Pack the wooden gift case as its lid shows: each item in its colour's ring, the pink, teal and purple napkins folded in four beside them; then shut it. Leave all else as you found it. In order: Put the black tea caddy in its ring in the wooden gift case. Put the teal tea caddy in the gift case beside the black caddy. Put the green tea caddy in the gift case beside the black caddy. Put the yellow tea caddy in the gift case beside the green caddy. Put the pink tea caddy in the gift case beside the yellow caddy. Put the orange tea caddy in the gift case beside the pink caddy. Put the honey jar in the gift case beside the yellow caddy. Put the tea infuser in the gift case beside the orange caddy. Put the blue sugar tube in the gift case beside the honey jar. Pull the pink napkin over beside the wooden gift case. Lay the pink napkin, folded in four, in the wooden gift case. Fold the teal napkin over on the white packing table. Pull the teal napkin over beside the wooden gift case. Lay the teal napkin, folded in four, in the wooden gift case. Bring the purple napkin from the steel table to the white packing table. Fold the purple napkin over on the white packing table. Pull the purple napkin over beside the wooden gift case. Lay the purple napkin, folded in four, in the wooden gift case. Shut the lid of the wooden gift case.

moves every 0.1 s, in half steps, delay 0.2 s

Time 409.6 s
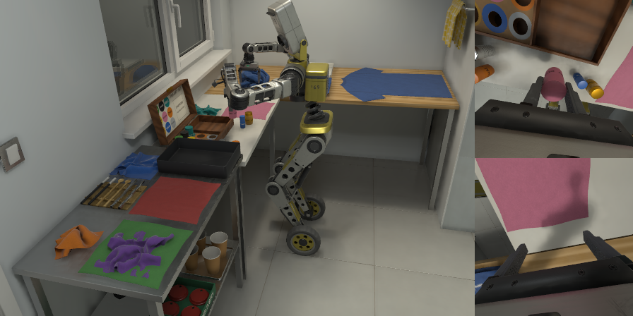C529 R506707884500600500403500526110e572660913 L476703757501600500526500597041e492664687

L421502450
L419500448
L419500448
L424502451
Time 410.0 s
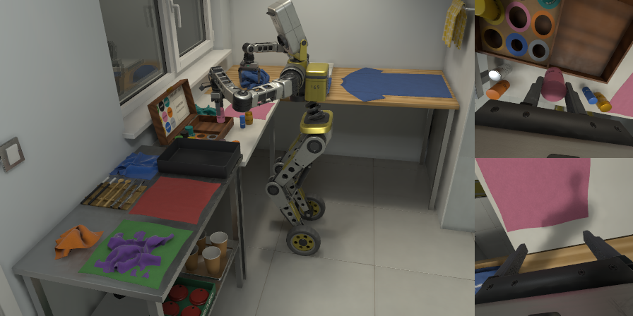C529 R506707884500600500403500526110e572660913 L459703745501600500526500597041e494664684

L427504455
L434504459
L441504462
L452502469
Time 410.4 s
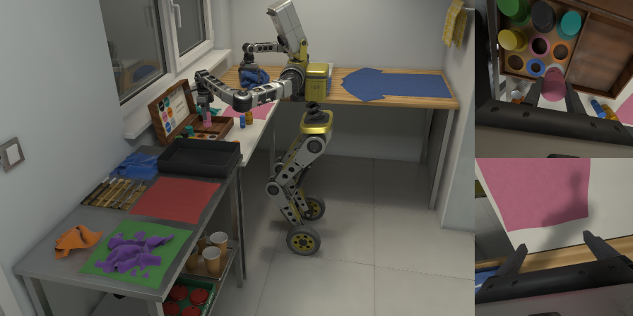C529 R506707884500600500403500526110e572660913 L442704734501600500526500597041e493664686

L462502477e492492508
L477506487
L489508494
L493518497
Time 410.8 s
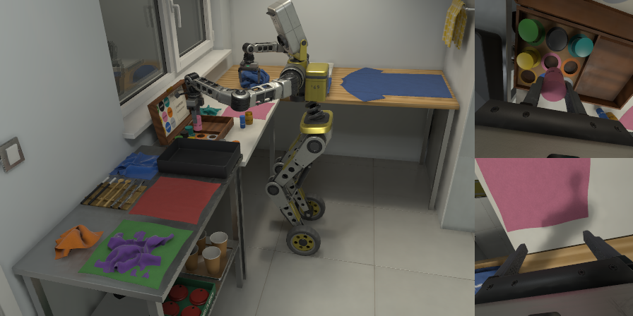C529 R506707884500600500403500526110e572660913 L433705728500600500526500597041e491663688

L496526499
L498532498
L500536498
L498538498
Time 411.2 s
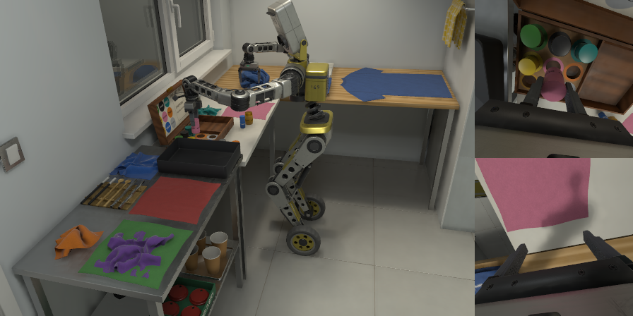C529 R506707884500600500403500526110e572660913 L431709727500600500526500597041e491665688

L498534498
L500526500
L500516500
L500508500
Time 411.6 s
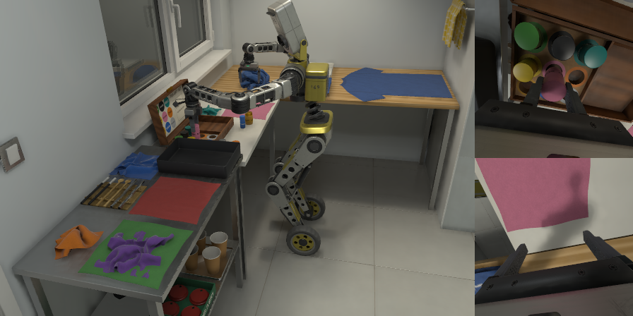C529 R506707884500600500403500526110e572660913 L431717727500600500526500597041e491668688

hold
hold
hold
L500500500
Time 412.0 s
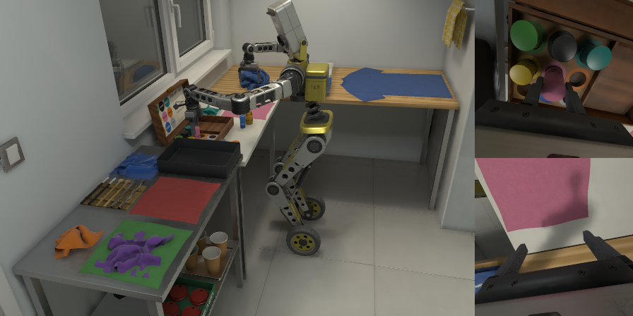C529 R506707884500600500403500526110e572660913 L431719727500600500526500597041e491669688

L500506500
L500510500
L500510500
L500510500
L500512500
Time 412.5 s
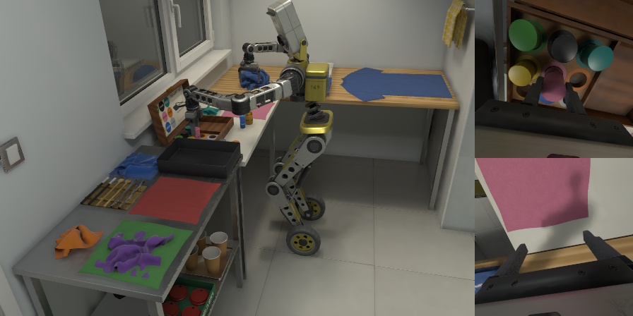C529 R506707884500600500403500526110e572660913 L431721727500600500526500597041e491669688

L500512500
L500510500
L500510500
L500510500
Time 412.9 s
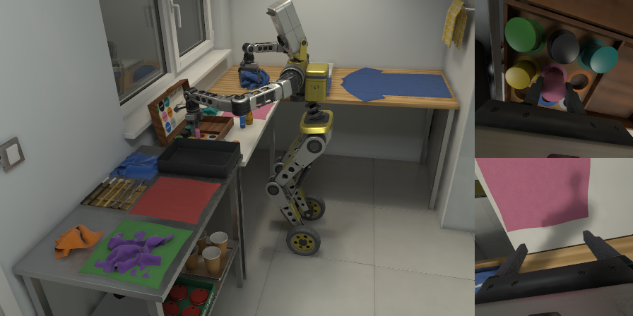C529 R506707884500600500403500526110e572660913 L431723727500600500526500597041e492670688

L500510502
L500510502
L500510500
L500510500
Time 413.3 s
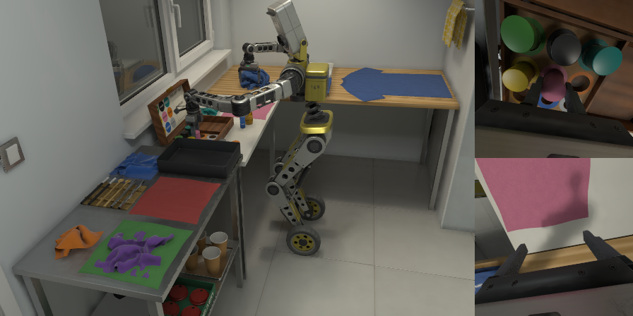C529 R506707884500600500403500526110e572660913 L431725727500600500526500597041e492671688

L500510500
L500512500
L500514500
L500500500
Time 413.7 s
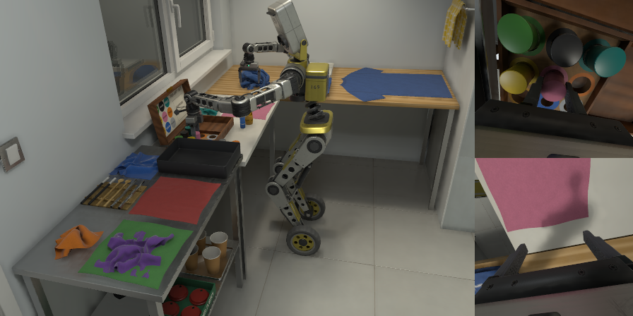C529 R506707884499600500403500526110e572660913 L431726727500600500526500597041e492672688

hold
hold
hold
hold
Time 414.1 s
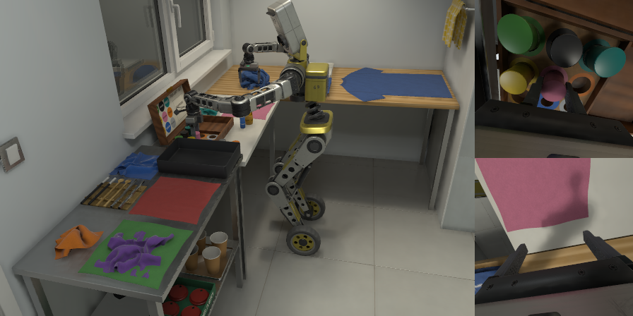C529 R506707884500600500403500526110e572660913 L431726727500600500526500597041e492672688

hold
L500502500500500500510
hold
hold
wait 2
